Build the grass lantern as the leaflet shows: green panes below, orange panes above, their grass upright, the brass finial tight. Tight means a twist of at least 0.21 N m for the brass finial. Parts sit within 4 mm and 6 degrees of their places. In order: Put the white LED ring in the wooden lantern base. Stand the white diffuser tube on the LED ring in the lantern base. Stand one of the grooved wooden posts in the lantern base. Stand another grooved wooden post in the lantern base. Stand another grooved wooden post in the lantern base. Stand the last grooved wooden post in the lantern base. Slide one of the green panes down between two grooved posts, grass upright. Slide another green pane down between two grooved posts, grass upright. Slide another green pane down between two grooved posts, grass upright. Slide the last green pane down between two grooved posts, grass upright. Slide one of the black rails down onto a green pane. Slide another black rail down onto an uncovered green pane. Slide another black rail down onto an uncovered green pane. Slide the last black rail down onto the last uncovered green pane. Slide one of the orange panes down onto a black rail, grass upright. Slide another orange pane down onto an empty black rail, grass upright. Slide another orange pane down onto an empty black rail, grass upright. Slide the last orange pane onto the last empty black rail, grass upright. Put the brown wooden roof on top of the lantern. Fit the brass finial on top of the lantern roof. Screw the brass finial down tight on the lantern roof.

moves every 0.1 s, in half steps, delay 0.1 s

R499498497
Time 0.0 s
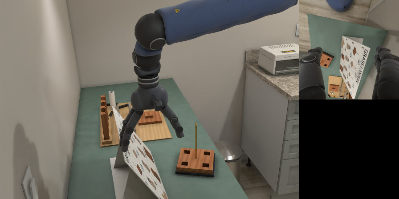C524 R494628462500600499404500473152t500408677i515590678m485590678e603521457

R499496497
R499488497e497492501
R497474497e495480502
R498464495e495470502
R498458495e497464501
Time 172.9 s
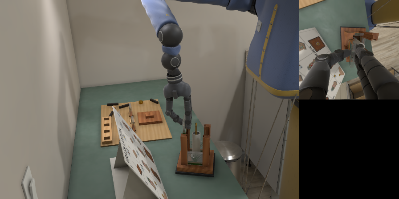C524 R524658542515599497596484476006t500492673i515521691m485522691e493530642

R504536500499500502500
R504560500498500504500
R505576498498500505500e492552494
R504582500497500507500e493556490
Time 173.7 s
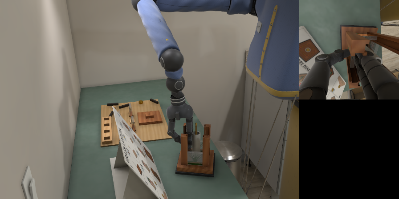C524 R524686542511599494597488477006t500492673i515521691m485522691e491551639

R503526499
R503508499
hold
hold
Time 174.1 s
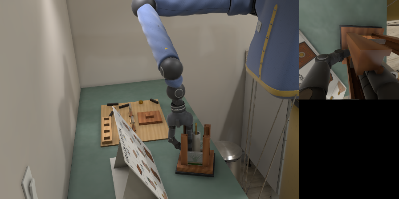C524 R525692542511599494597488477006t500492673i515520691m485522691e491554639

hold
Rt500493500i500499500m500499500
Ri500499500m500499500
Rt500493500m500499500
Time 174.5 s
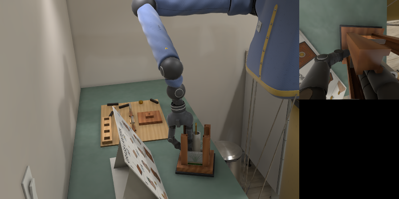C524 R525692542511599494597488477010t500488673i515520691m485522691e491554639

Rt500493500i500500499m500500499
Rt500495500i500501500
Rt500498500i500501500
Rt500501499
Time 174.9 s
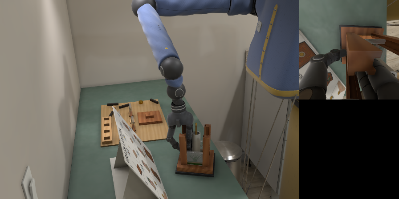C524 R525691542511599494597488477015t500482673i515521691m485519691e491554639

Rt500502499
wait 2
R501498498
R503492497
R503478497
R501458498
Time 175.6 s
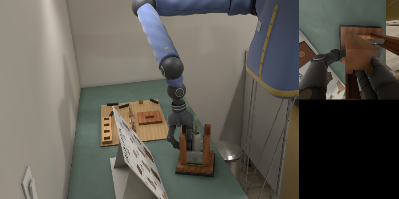C524 R525690542510599494597488477012t500484672i515521691m485517690e491553639

R501426498e503444508
R503398499t500500501
R503382499t500499501
R503382497502500501500
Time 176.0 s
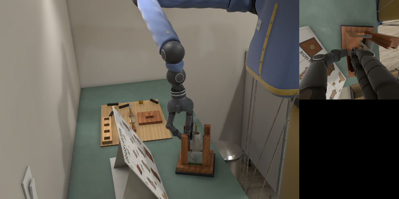C524 R525669542510599493597489477011t500484673i515521691m485515690e492538642

R503390497508500508500m500507501e517408490
R504408495511500514500e522406466
R505436494510500513500
R504462495508500508500
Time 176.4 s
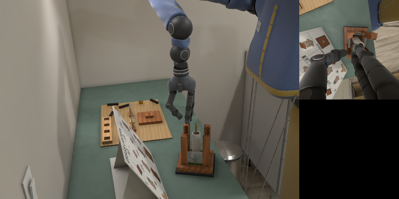C524 R525649542502600498597498476013t500483673i515521691m485517690e496519638

R503482499
Rt500501499
hold
Rt500502499
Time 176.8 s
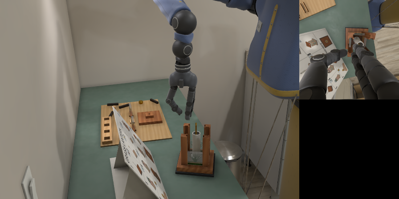C524 R525647542501600500597499476013t500484672i515521691m485517690e496517637

Rt500501499m500505501
Rt500491505i500511501m500512501
Rt500470510i500534499m500538499
R502498496499500502500t500443510i500550495m500554494
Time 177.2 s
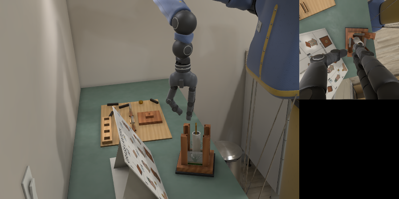C524 R525647542501600500597499476033t500475677i515531692m485529691e496517636

Rt500442503i500557488m500558488
R503498499t500452495i500538490m500538490
hold
Ri500512495m500512495
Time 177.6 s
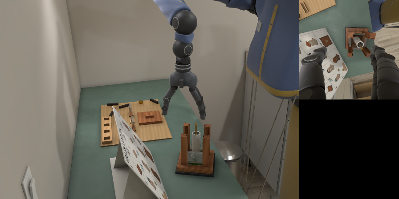C524 R525647542500600500597500476148t500412678i515583682m485583681e496517636

Rt500495498
R503498499t500502499i500501497m500501497
R498490504t500511500i500490499m500490499
R493482515t500512500i500490499
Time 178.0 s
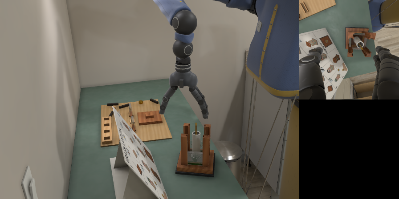C524 R525647543500600500597500476149t500413677i515585679m485585679e497517637

R485488535t500511499i500490499m500489499
R474500554t500508499i500490499m500489499
R469506561500502500500t500506500i500489500m500489500
R468508558502504501500t500505500i500488500m500488500e500504564
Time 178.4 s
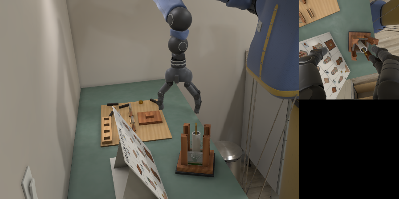C524 R519646554500600499597500476123t500426677i515571678m485570678e497517650

R470510557502506501500t500506500i500488500m500487500e503502563
R470512557502508501500t500507500i500488500m500488500e504508565
R470512557502510501500t500508500i500488500m500488500e504510570
R470512559500510500500t500508500i500488500m500487500e507512569
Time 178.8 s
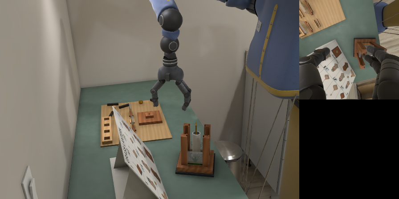C524 R512649567500600500595500470101t500433677i515557678m485556678e498518664

R470512559500510500500t500509500i500488500m500488500
R470514559502512501500t500509500i500488500m500488500
R470514559502512501500t500510500i500488500m500488500
R470512557502510501500t500510500i500488500m500488500
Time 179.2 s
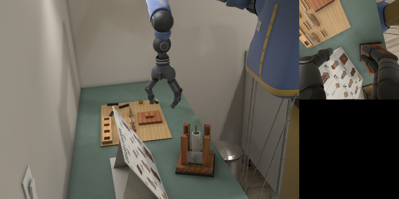C524 R504652581500600500592500462076t500444677i515543678m485542678e500521678

R470512557502510501500t500510500i500488500m500488500e514510561
R470512559500512500500t500512500i500488500m500488500e518508558
R470512559500512500500t500512500i500488500m500488500
R470514559502510501500t500512500i500488500m500489500
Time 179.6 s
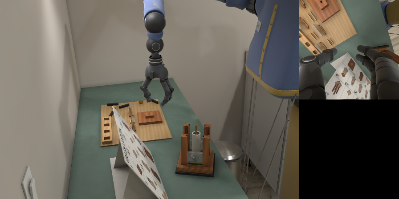C524 R497656594501600500589499454048t500457677i515529678m485528678e504523691

R470514559502510501500t500512500i500495500m500495500
R470512557499512502500t500513500i500495500m500496500
R470512557499512502500t500513500
R470512559502510501500t500502499i500497499m500497499e520512548
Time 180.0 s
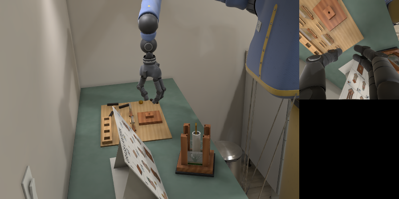C524 R490659608500600499585499447026t500472677i515522678m485521678e508527704

R470514559502510501500t500505497i500494498m500494498e520510544
R470514557502512501500t500502500i500499500m500499500e520512544
R470512557502512501500t500508498i500496499m500497499e522512545
R470512557500510500500t500511497i500494498m500495498e523514543
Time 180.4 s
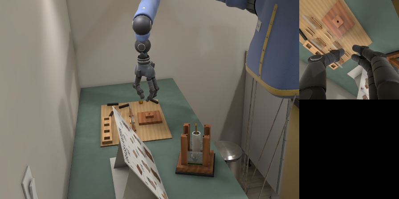C524 R482663622500600500580500440019t500477676i515518677m485518677e513528713

R470512559500510500500t500501501i500502501m500502501e523516543
R470512559501512503500e520516538
R470514559501512503500m500505502e519516535
R470512559502510501500e518518532
